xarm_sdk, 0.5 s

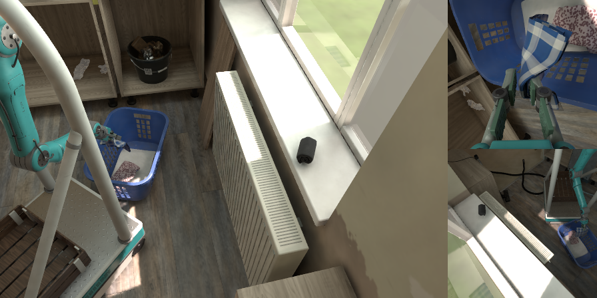R 649 107 420, 53 14 -84, -81 -24 -54, 16. Camera -91 -977 1813, 56 30 -77, 53 -85 5
arm.set_servo_cartesian([649.0, 106.6, 419.7, -147.1, -0.7, -74.1])
arm.set_gripper_position(143)

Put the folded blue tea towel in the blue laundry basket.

arm.set_servo_cartesian([642.9, 104.4, 296.4, -164.2, 0.1, -74.8])
arm.set_gripper_position(0)
